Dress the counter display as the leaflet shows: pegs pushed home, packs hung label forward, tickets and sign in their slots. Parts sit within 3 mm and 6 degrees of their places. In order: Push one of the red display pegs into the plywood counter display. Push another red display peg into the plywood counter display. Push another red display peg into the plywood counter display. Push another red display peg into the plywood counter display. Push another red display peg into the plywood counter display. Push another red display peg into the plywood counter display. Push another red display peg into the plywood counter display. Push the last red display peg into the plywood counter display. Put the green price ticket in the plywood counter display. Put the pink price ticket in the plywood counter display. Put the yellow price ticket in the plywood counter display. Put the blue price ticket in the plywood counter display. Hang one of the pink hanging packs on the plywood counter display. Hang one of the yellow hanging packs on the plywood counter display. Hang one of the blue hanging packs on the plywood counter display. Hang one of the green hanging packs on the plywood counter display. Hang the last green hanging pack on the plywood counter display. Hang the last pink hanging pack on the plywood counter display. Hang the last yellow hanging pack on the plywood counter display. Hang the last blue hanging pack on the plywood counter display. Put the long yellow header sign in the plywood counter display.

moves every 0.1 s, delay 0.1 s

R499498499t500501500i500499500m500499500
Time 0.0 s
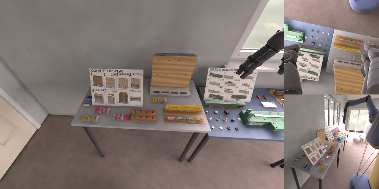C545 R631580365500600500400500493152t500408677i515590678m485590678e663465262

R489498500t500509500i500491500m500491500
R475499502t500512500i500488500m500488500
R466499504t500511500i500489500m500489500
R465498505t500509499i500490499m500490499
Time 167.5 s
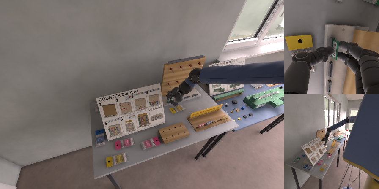C545 R561693426484591538472459587009t500495674i515526679m485526679e655563339

Ri500503499m500503499
Ri500503499m500505500
Ri500504499m500505500
Ri500504500
Ri500503500
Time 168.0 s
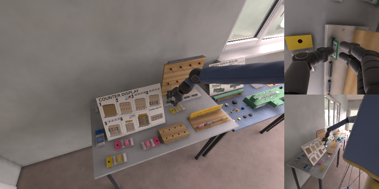C545 R561693426484591538472459587013t500495674i515530678m485531678e655563339

R499497499i500502500
R499490498
R500483496500499500500e503491497
R502481490499495497500
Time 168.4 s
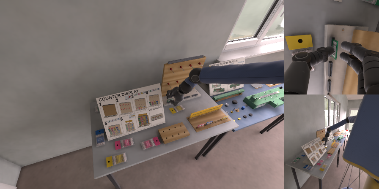C545 R561690425484591538472459587015t500495674i515532678m485532678e656561338

R505482482499489494500
R508485474498480490500
R510487469496472487500
R509487469495468486500e500478499
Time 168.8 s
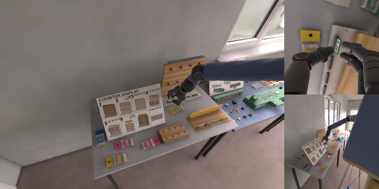C545 R564684417486593533449465579015t500495674i515532678m485533678e659554336

R508485470495467487500e498477501
R505482470495467487500e498479501
R504480471494467488500e495479503
R503479472493466489500e495479503
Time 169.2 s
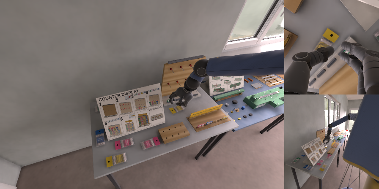C545 R568678403491597521413482546015t500495674i515532678m485533678e658545336

R503479472493466490500e494479503
R504480472492466492500e495480502
R505483471492466493500e494483502
R505488475492470494500
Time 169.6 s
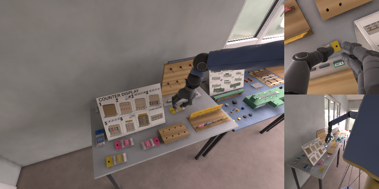C545 R570669391496600508400496498015t500495674i515532678m485533678e657535336

R504493479493476495500
R502496488496486497500
R500497496498495499500
hold
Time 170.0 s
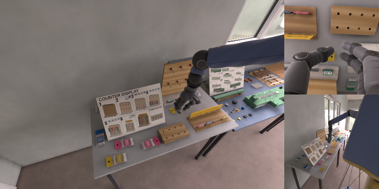C545 R572667384500600500405500469015t500495674i515532678m485533678e656533336

R499499499
hold
hold
Rt500478503i500497500m500497500
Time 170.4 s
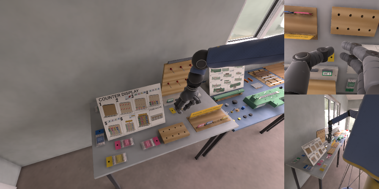C545 R572667384500600500405500469015t500495674i515532678m485533678e655533337

Rt500471503i500505500m500505500
Rt500466503i500514500m500514500
Rt500468500i500520500m500520500
Rt500474501i500523501m500523501
